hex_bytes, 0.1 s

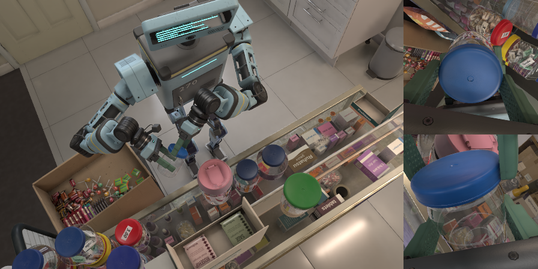R -194 1080 441, 72 56 -41, 5 -63 -77, 73. L -164 1039 477, -53 64 -56, -26 -75 -61, 76. Camera 1315, -7 89 46, 100 8 0

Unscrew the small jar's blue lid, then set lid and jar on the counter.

8008008008008008007558028017F67FB7FF69A6D6
